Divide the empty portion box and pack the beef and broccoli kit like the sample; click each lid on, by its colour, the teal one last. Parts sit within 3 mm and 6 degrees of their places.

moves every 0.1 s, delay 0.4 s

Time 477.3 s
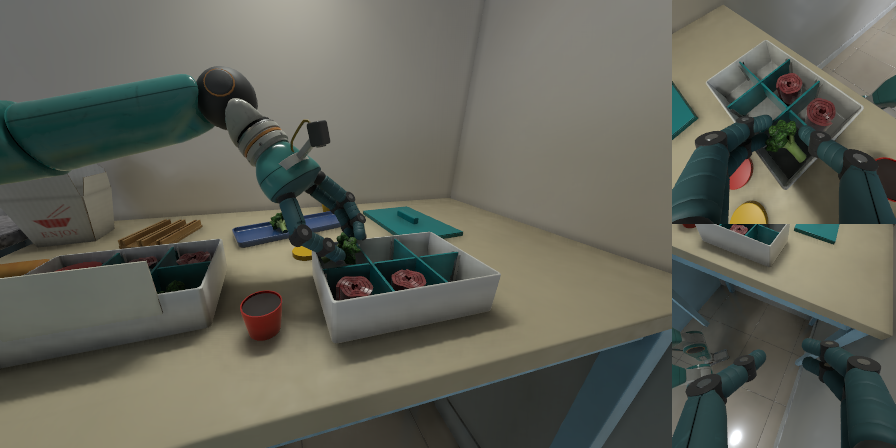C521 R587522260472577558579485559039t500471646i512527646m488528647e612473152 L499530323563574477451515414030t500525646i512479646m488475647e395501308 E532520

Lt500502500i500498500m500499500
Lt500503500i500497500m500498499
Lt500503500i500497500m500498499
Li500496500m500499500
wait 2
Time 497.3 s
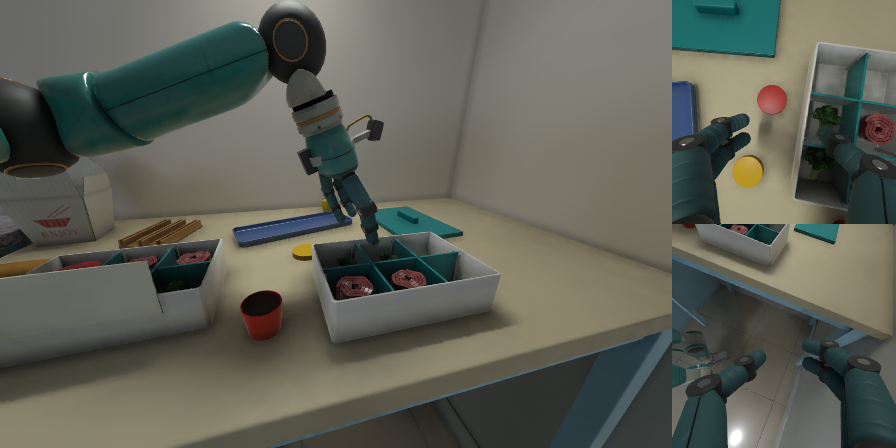C521 R587522260472577558579485559039t500471646i512527646m488528647e612473153 L504529340531593519540506408075t500547645i512455646m488455646e416495319 E532520

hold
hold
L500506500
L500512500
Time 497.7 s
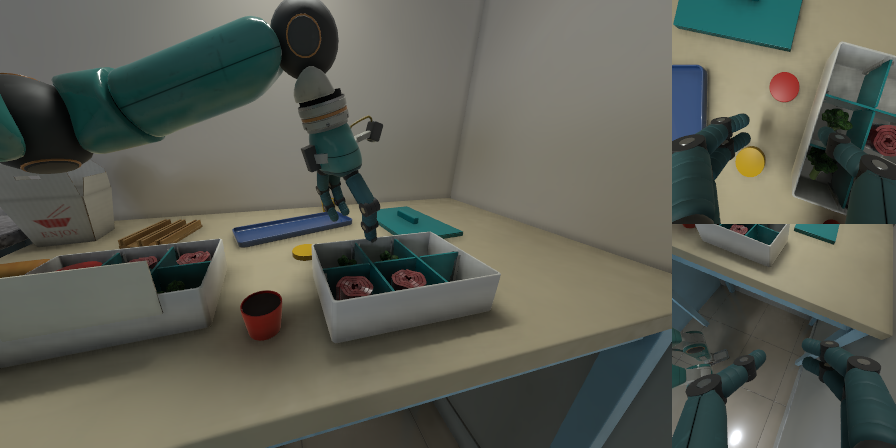C521 R587522260472577558579485559039t500471646i512527646m488528647e612473153 L503529342524595522550507414075t500547645i512455646m488455646e418495320 E532520

L499516500e497504498
L500516500
L500516500
L500514499
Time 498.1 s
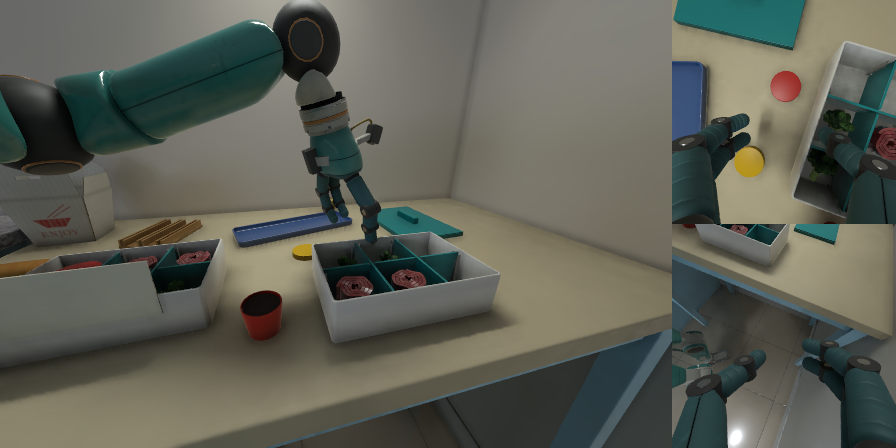C521 R587522260472577558579485559039t500471646i512527646m488528647e612473153 L503532342524595522550507414075t500547645i512455646m488455646e418496319 E532520

L500508498
L500503497
L501500496
L501500496
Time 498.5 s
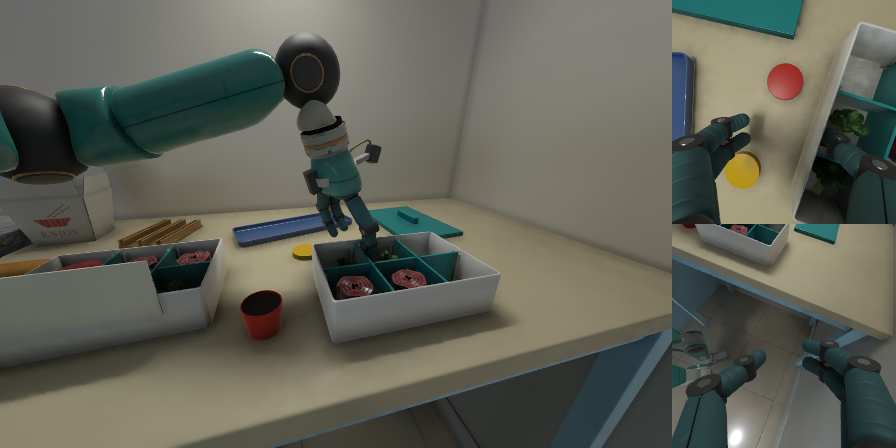C521 R587522260472577558579485559039t500471646i512527646m488528647e612473152 L502538342524595522550507414075t500547645i512455646m488455646e417498318 E532520

hold
hold
hold
L499495500
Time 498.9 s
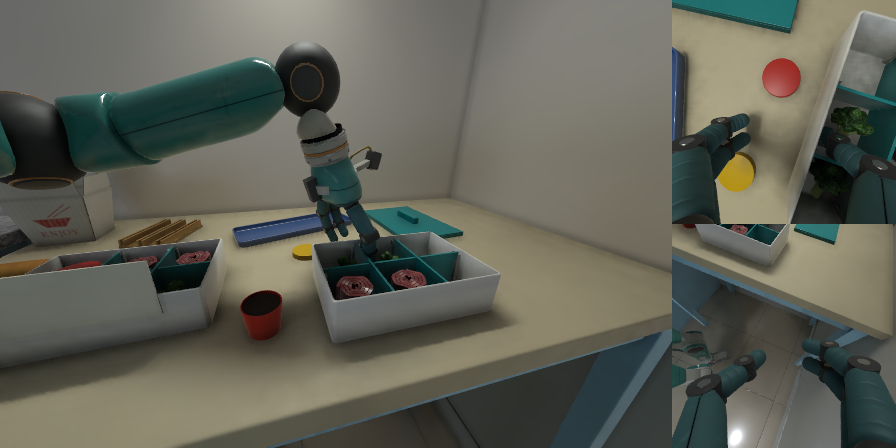C521 R587522260472577558579485559039t500471646i512527646m488528647e612473153 L503539340524595522550507414075t500547645i512455646m488455646e417499318 E532520

L499489500
L500483500
L500480500
L500482500
L500487500
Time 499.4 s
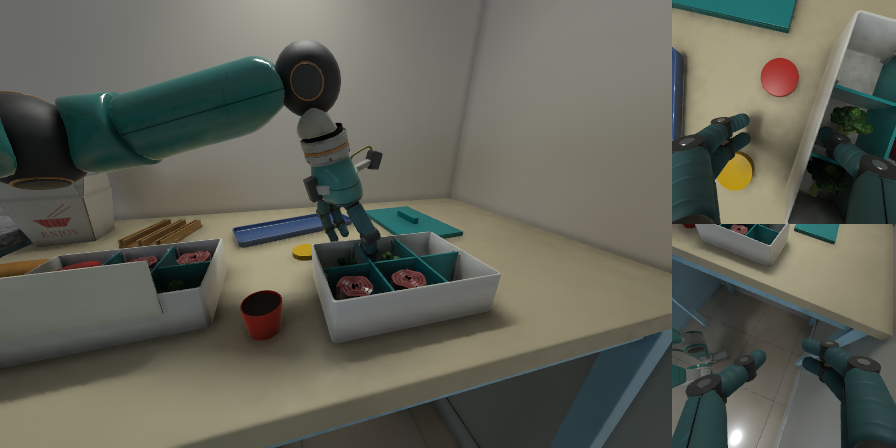C521 R587522260472577558579485559039t500471646i512527646m488528647e612473152 L503537340524595522550507414075t500547645i512455646m488455646e417498318 E532520

L500494500
hold
hold
hold
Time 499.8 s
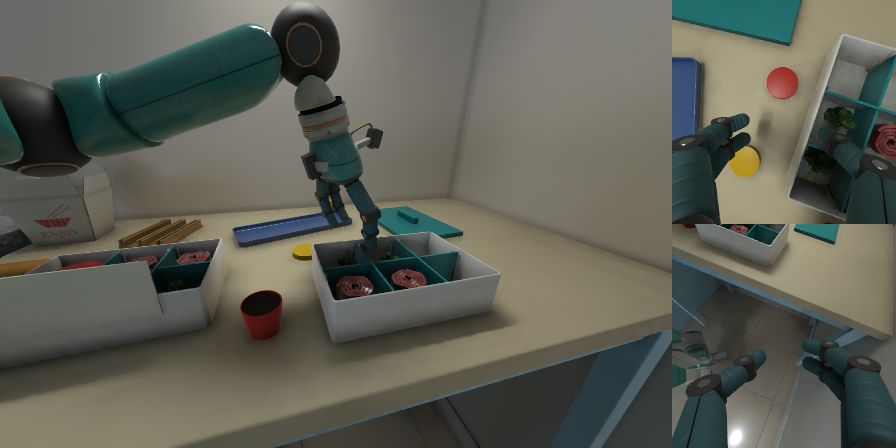C521 R587522260472577558579485559039t500471646i512527646m488528647e612473153 L503530340524595522550507414075t500547645i512455646m488455646e418495320 E532520

L506502494498500499500
L512504489496500498500
L515505486496500498500
L514505487496500498500
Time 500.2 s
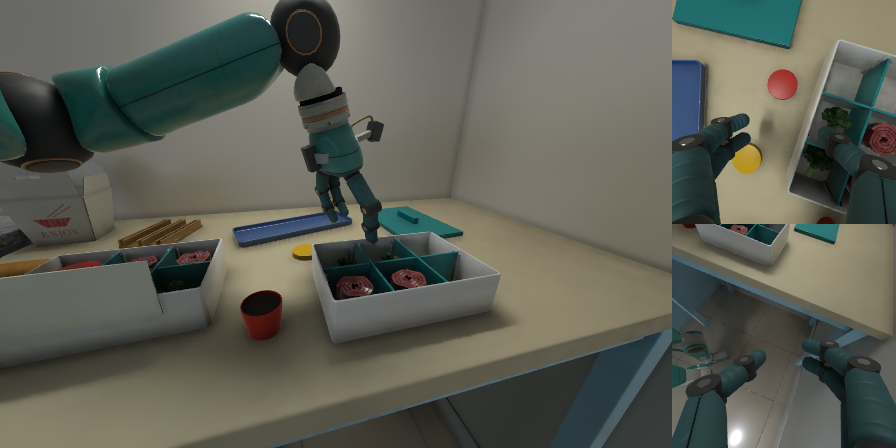C521 R587522260472577558579485559039t500471646i512527646m488528647e612473153 L503529340524595522550507414075t500547645i512455646m488455646e418494320 E532520

L509503492
hold
L500500500
hold
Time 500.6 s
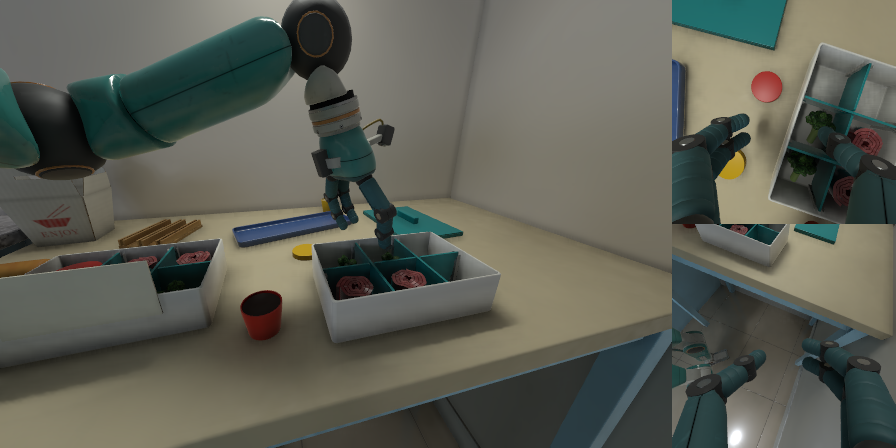C521 R587522260472577558579485559039t500471646i512527646m488528647e612473153 L508531335526595516550501413075t500547645i512455646m488455646e422497320 E532520

L500501500
L500504500
L500506500
L500505500
L500503500
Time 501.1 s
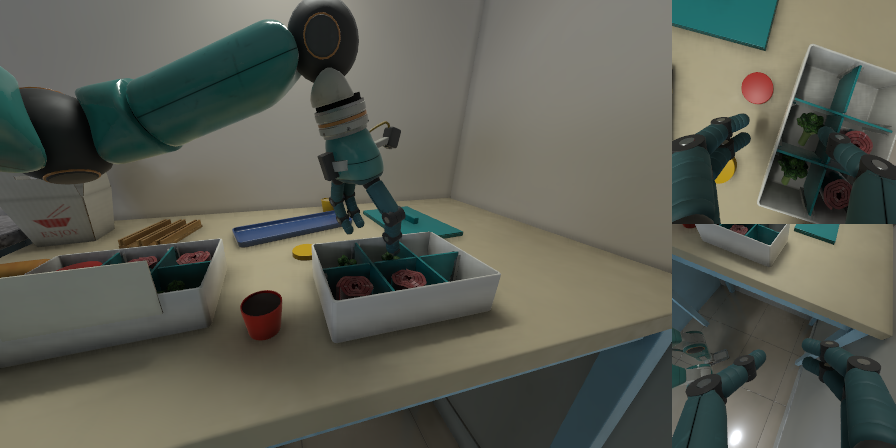C521 R587522260472577558579485559039t500471646i512527646m488528647e612473152 L509531334527595516550500413075t500547645i512455646m488455646e423498320 E532520

hold
L500501500
L500501500
L500502500
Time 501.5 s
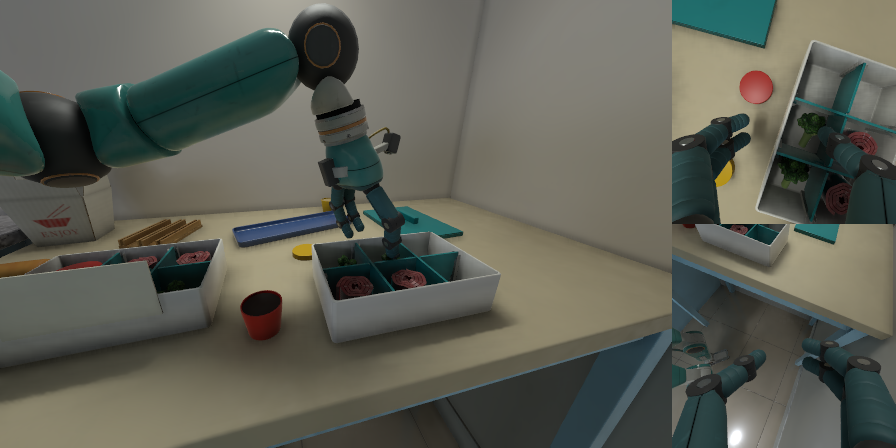C521 R587522260472577558579485559039t500471646i512527646m488528647e612473152 L509533334527595516550500413075t500547645i512455646m488455646e422499319 E532520

L500502501
L499501503
L499501504
L499501504
hold
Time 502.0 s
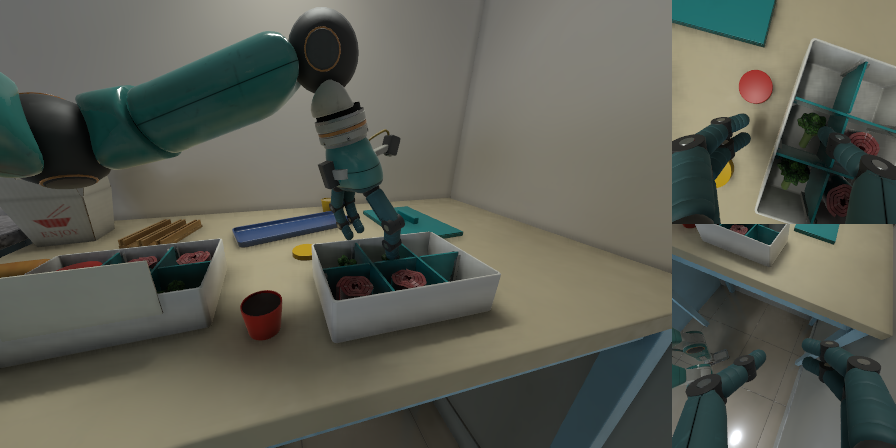C521 R587522260472577558579485559039t500471646i512527646m488528647e612473153 L509534334527595516550500413075t500547645i512455646m488455646e422499319 E532520

hold
hold
L499501500500498500500
L498501499500495500500
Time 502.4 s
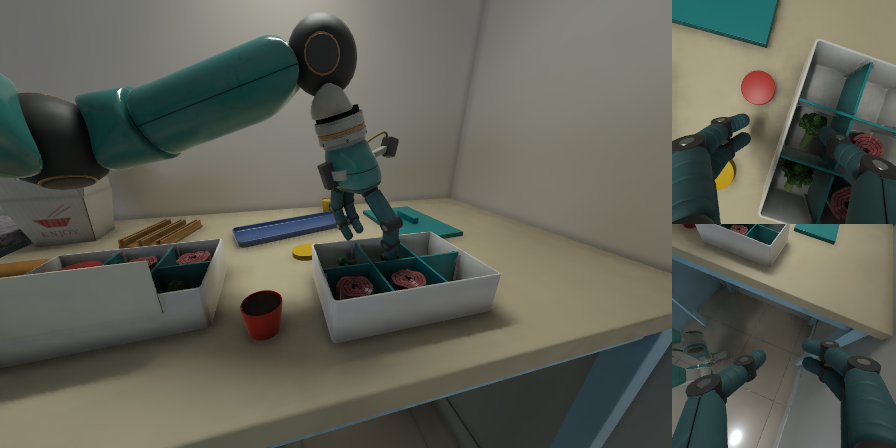C521 R587522260472577558579485559039t500471646i512527646m488528647e612473153 L509534336527595515550500413075t500547645i512455646m488455646e422499319 E532520

L498501499500493500500
L498501499500493500500
L498501499500493500500
L498501499500493501500
L498501499500495501500
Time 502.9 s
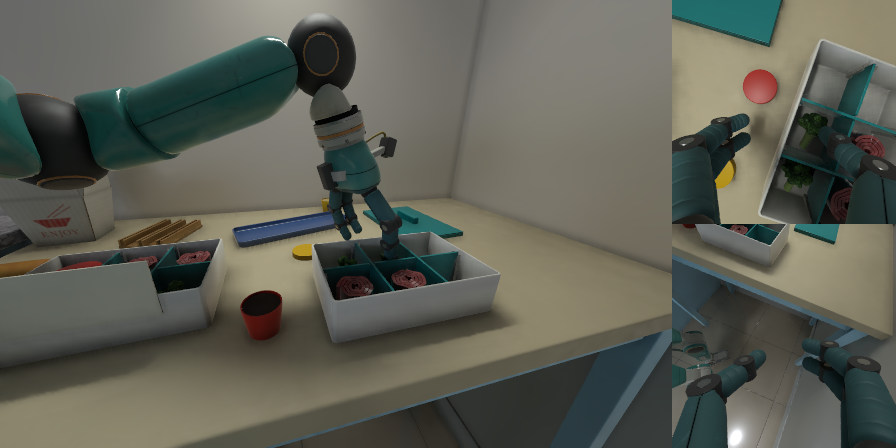C521 R587522260472577558579485559039t500471646i512527646m488528647e612473153 L508534335526595517554500416075t500547645i512455646m488455646e422499319 E532520

Lt500499501
hold
hold
L500493500
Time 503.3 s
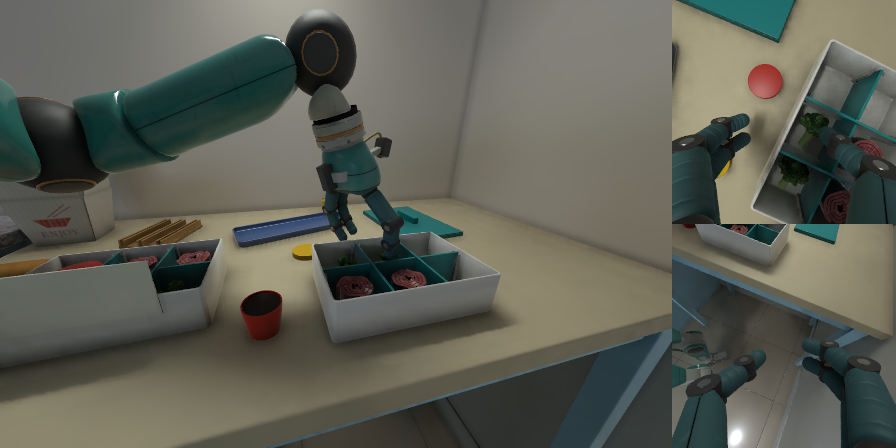C521 R587522260472577558579485559039t500471646i512527646m488528647e612473153 L507534335524595519562500422076t500548645i512455646m488455646e422500319 E532520

L499484501501500500500
L494475502502503498500
L487472502503506497500t500497499i500505500m500505500
L478480504505510494500t500490499
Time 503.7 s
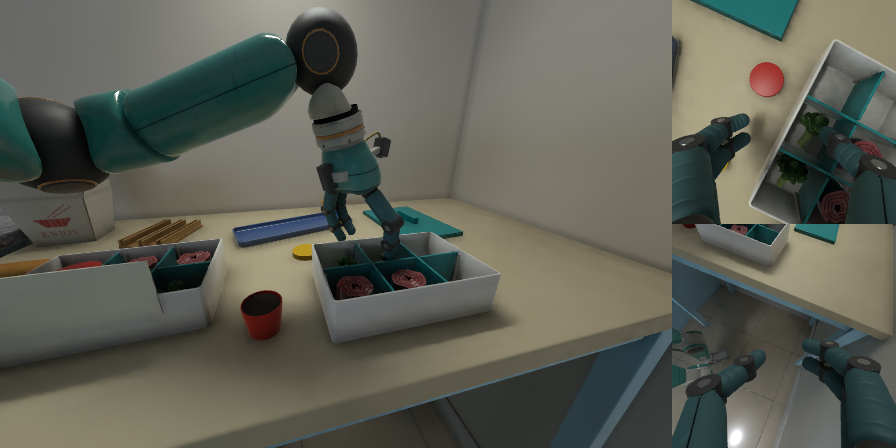C521 R587523260472577558579485559039t500471646i512527646m488528647e612473153 L507533335524595519563500422075t500547646i512455646m488455646e422500319 E532520

L472492506506513492500i500506500m500505500
L469499506507514492500t500495500i500505500m500505500
L468499506507515492500t500500501i500501500m500501500
L468500507507515491500t500494500i500504500m500505500
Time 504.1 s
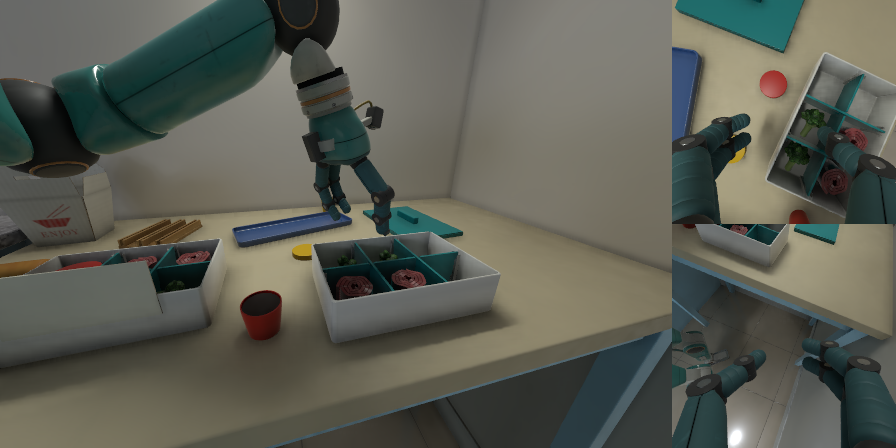C521 R587522260472576558579484559039t500471646i512527646m488528647e612473152 L502523336530593521556500417068t500543645i512458646m488458646e415495319 E532520

L469500507507515491500t500499500i500503500m500503500
L470501507507514492500t500494499i500505500m500505500
L472503507507514492500t500502500i500501500m500501500
L478514508507512492500t500502500
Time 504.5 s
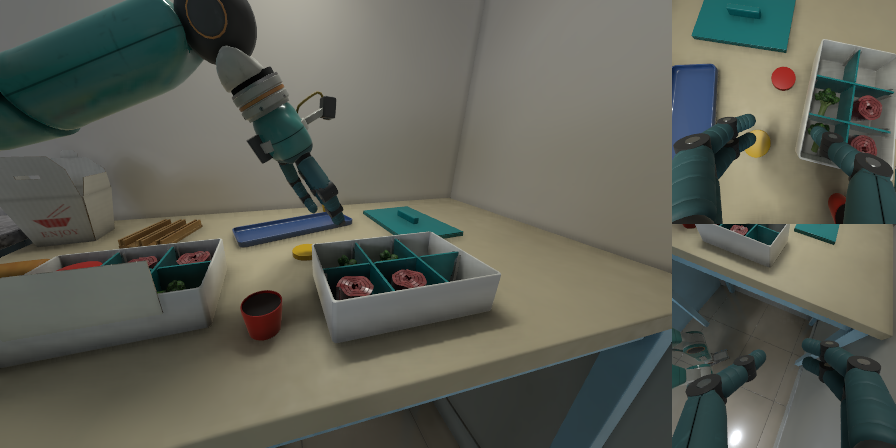C521 R587522260471576558579485559039t500471646i512527646m488528647e612473152 L489522339547586522537503407059t500537646i512461646m488461646e392493309 E532520

L486525508506510493500
L496527506503506496500
L502521504501503499500
L503512501
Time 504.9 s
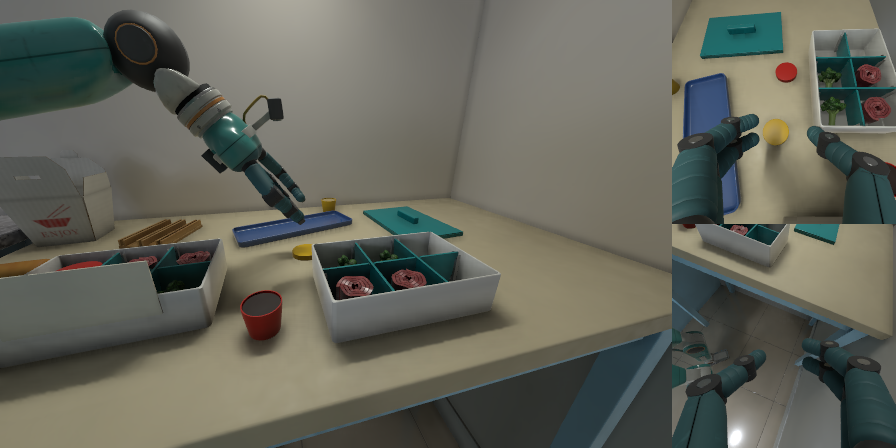C521 R587522260472576558579484559039t500471646i512527646m488528647e612473152 L478525342561577519519510402054t500536645i512465646m488465646e377492297 E532520

hold
L500500500
hold
L501501501
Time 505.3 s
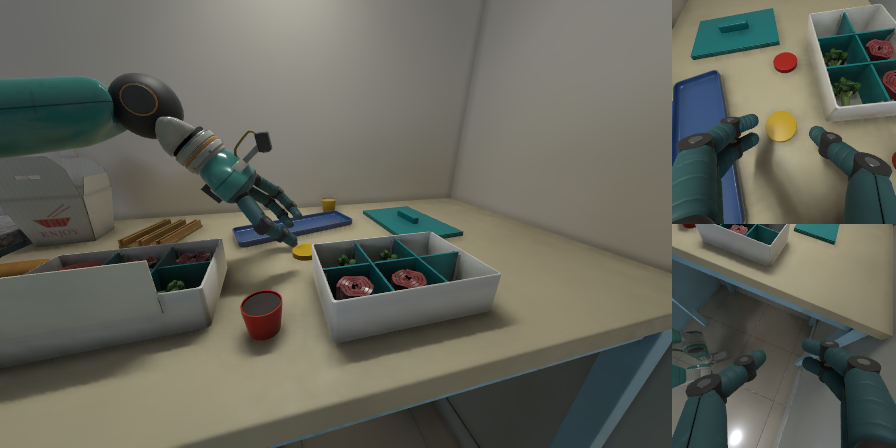C521 R588522260472577558579485559039t500471646i512527646m488528647e612473152 L477533344565574518513512402055t500537645i512464646m488464646e376498294 E532520

L503506502
L505512504
L508515505
L510517506
L510515505
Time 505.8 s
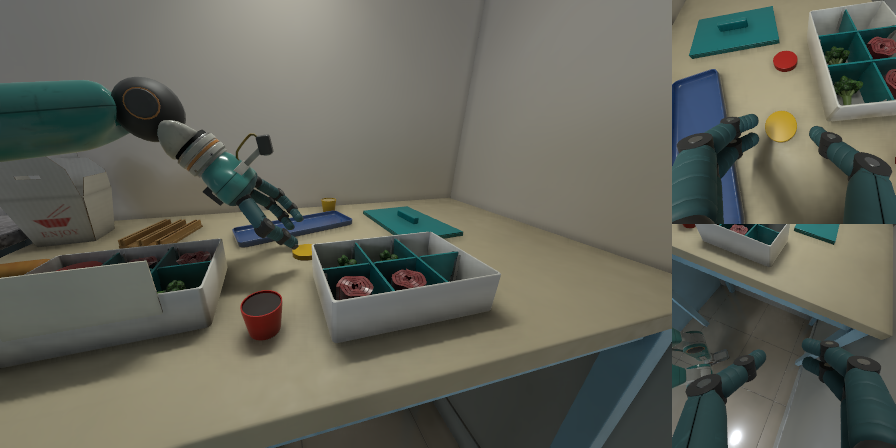C521 R587522260472577558579484559039t500471646i512527646m488528647e612473153 L477534344564574518513512402055t500537645i512464646m488464646e377498295 E532520

L509511503
L505505501
hold
hold
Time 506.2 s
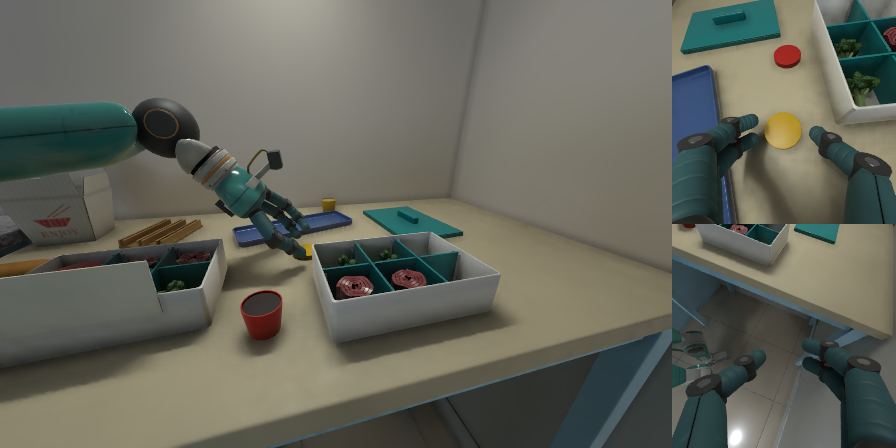C521 R587522260472577558579485559039t500471646i512527646m488528647e612473153 L481541346564574517513512402055t500537645i512464646m488464646e381503296 E532520

Lt500495500i500505500m500505500
hold
Lm500505500
Lt500495500i500505500m500505500
Lt500495500i500505500m500505500
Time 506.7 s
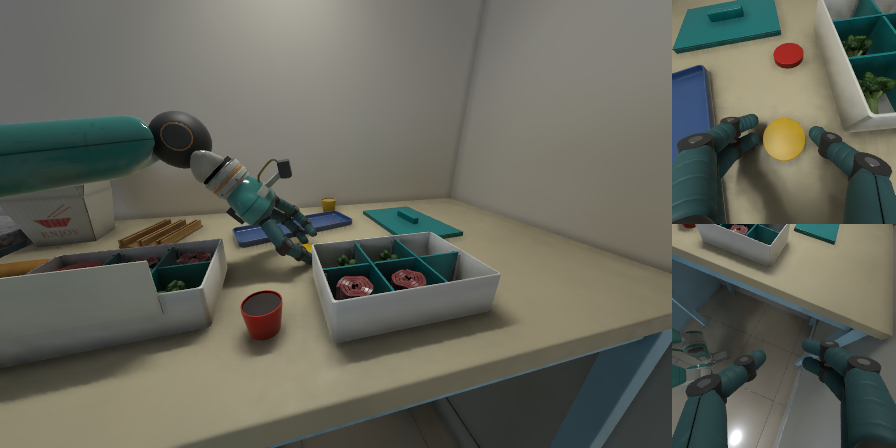C521 R587522260472577558579485559039t500471646i512527646m488528647e612473153 L483542347565574517513512402055t500536645i512464646m488465646e382504297 E532520

Lt500495500
Lt500498500i500501500m500502500
Lt500497499m500504499
hold
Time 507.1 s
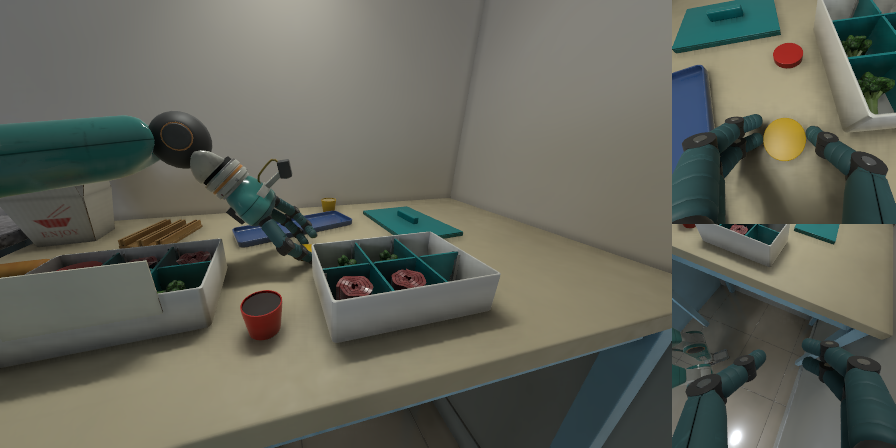C521 R587522260472576558579485559039t500471646i512527646m488528647e612473153 L483542346565574517513512402044t500532645i512470646m488470647e382504297 E532520

Lt500495499i500502500m500506499
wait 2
L499494500
L499485500
L499473500i500501500m500506499
L500465501t500497500i500502500m500503500
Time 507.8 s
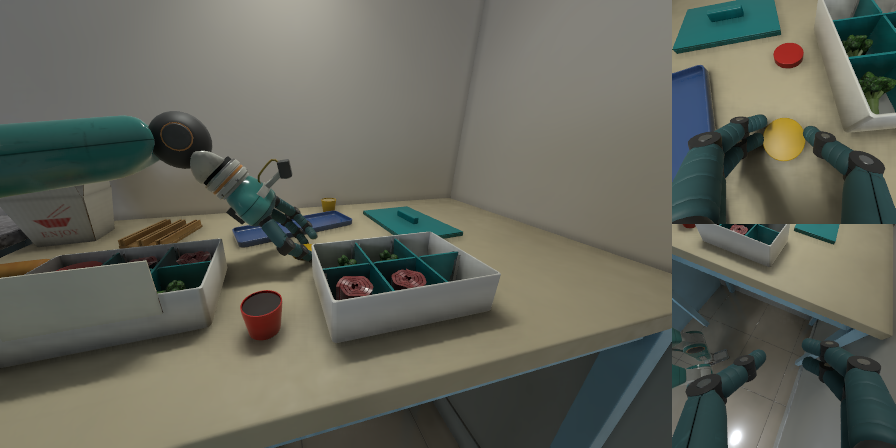C521 R587522260472577558579485559039t500471646i512527646m488528647e612473153 L483542347564574518513512402040t500530645i512474646m488470647e382504297 E532520

L500463510500498500500t500501501i500499501m500499501
L500471514
L501486509500498500500i500499500
L500497503500499500500m500499500
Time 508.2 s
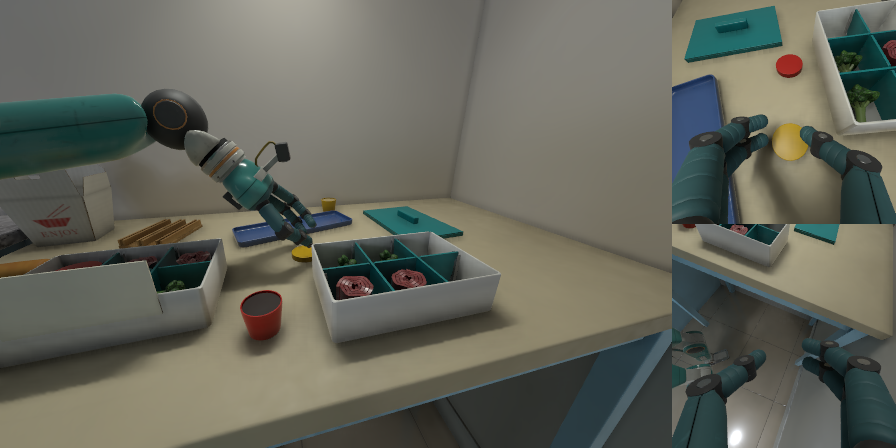C521 R587522260472576558579484559039t500471646i512527646m488528647e612473152 L483532347564574518513512402033t500526645i512475646m488476646e381499299 E532520

L500500500
hold
L500502499t500506500i500494500m500494500
L500508496t500510500i500490500m500490500
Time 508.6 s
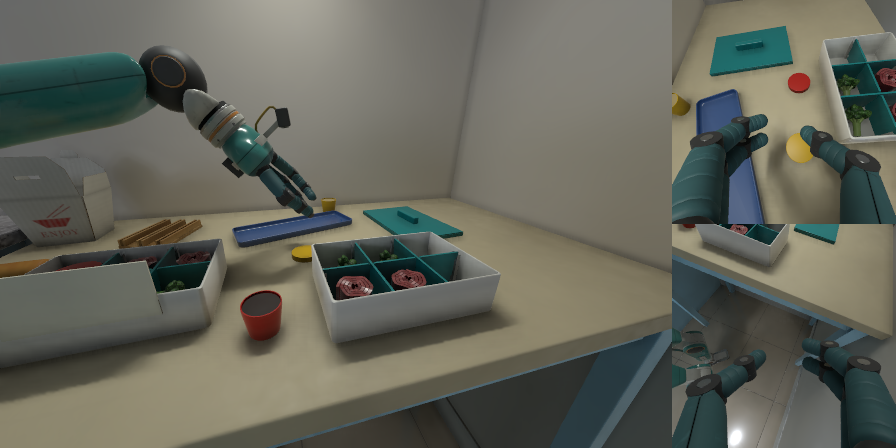C521 R587522260472577558579485559039t500471646i512527646m488528647e612473152 L483524351564574519516512402035t500527646i512474647m488474647e383496302 E532520

L500514493500501500500i500491500
L500518491500502500500
L500520491
L500521491499501500500
L500521492500501500500
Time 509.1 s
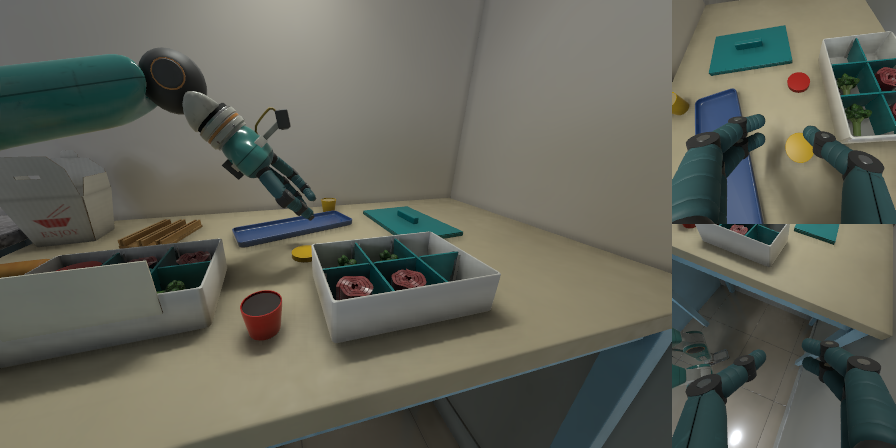C521 R587522260472577558579485559039t500471646i512527646m488528647e612473152 L483526349564574519516512402049t500534646i512468647m488468647e382497300 E532520

L500519495500501500500
L500516498
L500514500
L500511500
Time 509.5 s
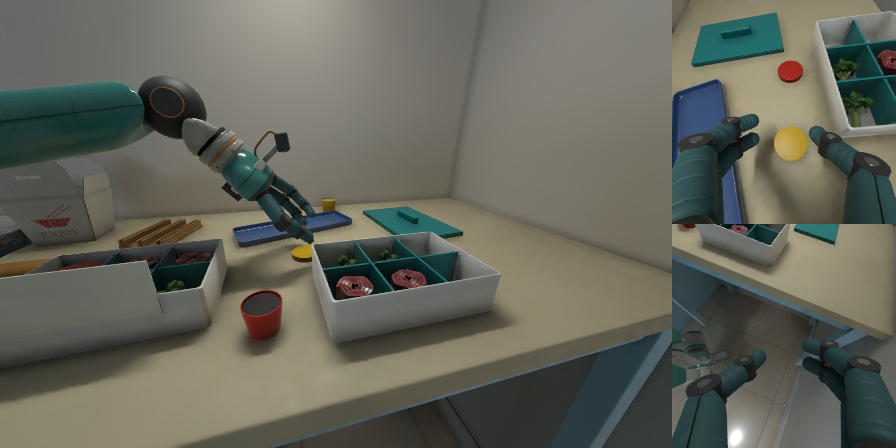C521 R587522260472577558579485559039t500471646i512527646m488528647e612473153 L483535346564575518514511402055t500537646i512465647m488465647e381501298 E532520

hold
hold
hold
L499502501500500500500t500501500
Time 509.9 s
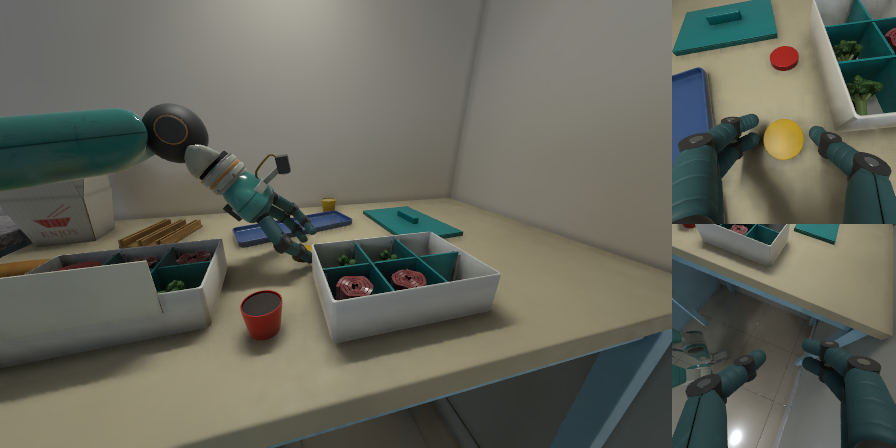C521 R587522260472577558579485559039t500471646i512527646m488528647e612473153 L483542345564575517513511401055t500537646i512465647m488465647e381504296 E532520

L499502501498500500500
L499502501497500500500t500495500i500505500m500505500
hold
Lt500495500i500505500
L500501499t500495500i500505500m500505500
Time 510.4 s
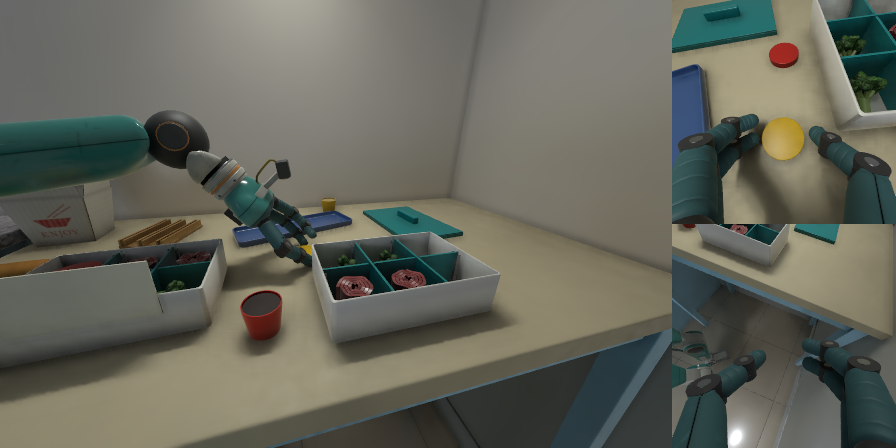C521 R587522260472577558579485559039t500471646i512527646m488528647e612473153 L483542345565574517513511401055t500537645i512465647m488465647e381504296 E532520

Lt500495500i500505500m500505500
Lm500505500
Lm500505500
Lm500502500
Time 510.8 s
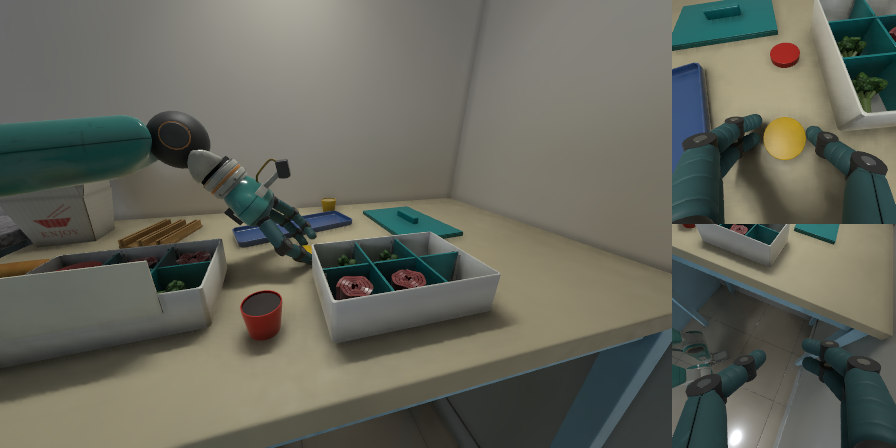C521 R587523260472577558579485559039t500471646i512527646m488528647e612473153 L482542345565574516513509401047t500532645i512469647m488466647e382504296 E532520

Lt500495499i500503499m500504499
Lt500494499m500505499
Li500504499m500506499
Lm500507499
hold
Lt500496499
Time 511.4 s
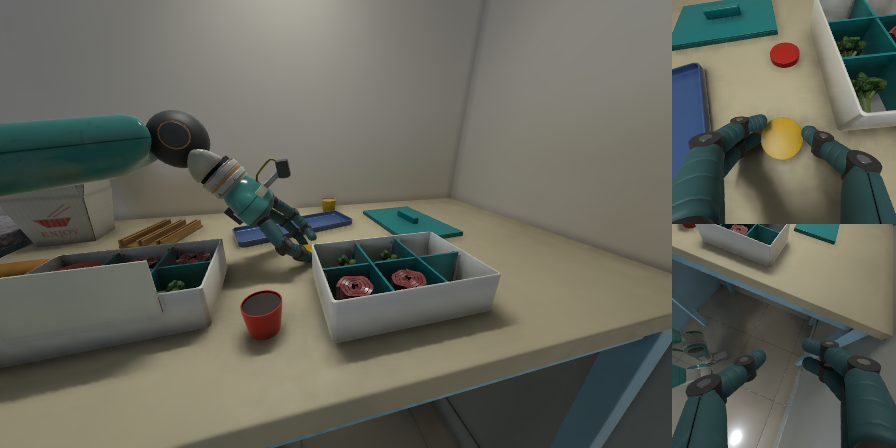C521 R587522260472577558579485559039t500471646i512527646m488528647e612473153 L482542345565575516513509401039t500527645i512475646m488467647e382504296 E532520

Li500501500
Lt500497499m500505499
L500500500t500499500i500499500m500501500
Lt500501500m500499500
L500500500t500503500i500497500m500498500
Lt500504500i500496500m500496500
Lt500508500i500492500m500494500
Lt500509500i500490501m500492500
Li500491501m500495500
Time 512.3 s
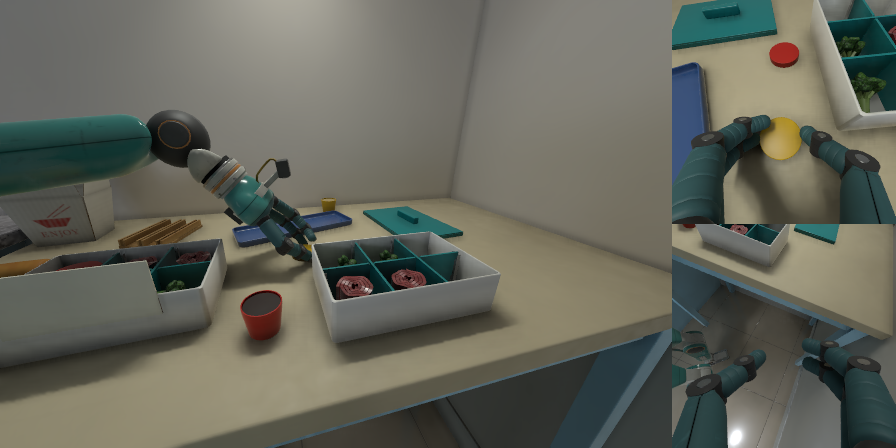C521 R587522260472577558579485559039t500471646i512527646m488528647e612473153 L482542345565575515513509401039t500527645i512477646m488465647e382504296 E532520

Lm500500499
Lm500504500
L500500500500501499500m500505500
L500499500500503498500i500499500
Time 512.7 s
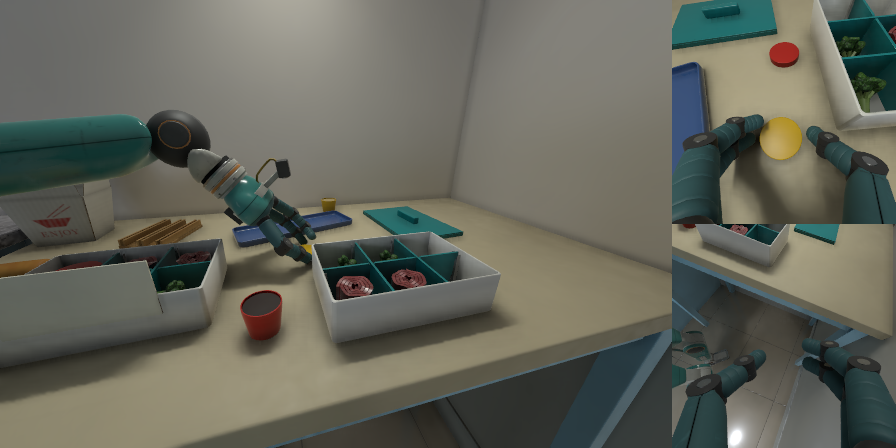C521 R587522260472576558579484559039t500471646i512527646m488528647e612473152 L482542345565575515513509401056t500536645i512467646m488458647e382504296 E532520

L499498501501505497500
L499498501501506496500
L499498501501507495500m500501500
L499498501501508496500
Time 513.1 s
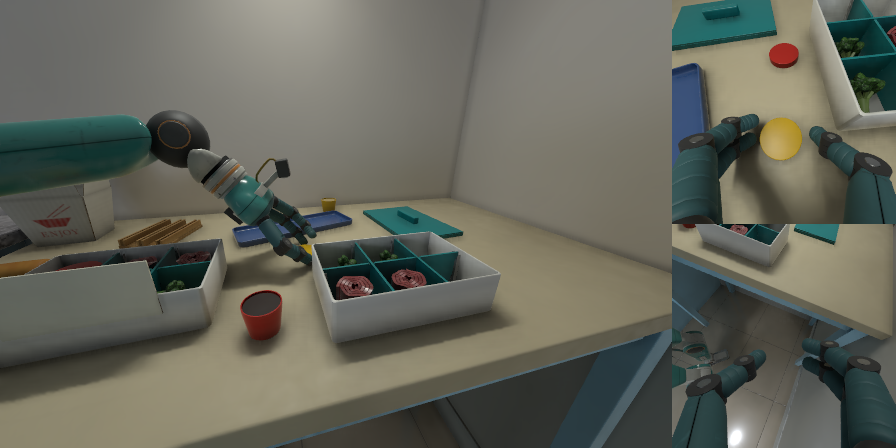C521 R587522260472577558579484559039t500471646i512527646m488528647e612473153 L482542345566574514511508401056t500537645i512465647m488463647e382504296 E532520

L499498501501508496500
L499499501501507496500
L499500501500506496500
L499500501500505496500
